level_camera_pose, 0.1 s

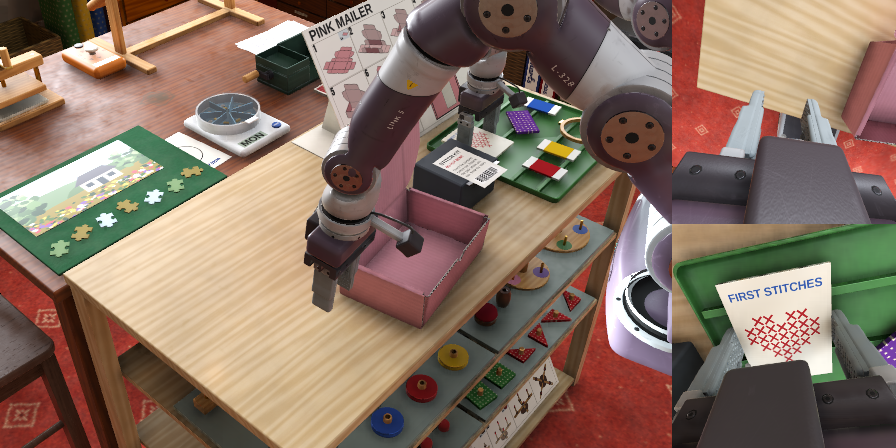R 288 869 1354, 0 100 1, 64 -1 77, 89. L -6 725 757, -11 99 7, 55 0 84, 40. Base. Camera 1689, 0 63 78, 100 0 0
R572717588500600501564499577089 L498681439489599507555500584040 B500500500

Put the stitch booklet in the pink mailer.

R572712588500600501564499577084
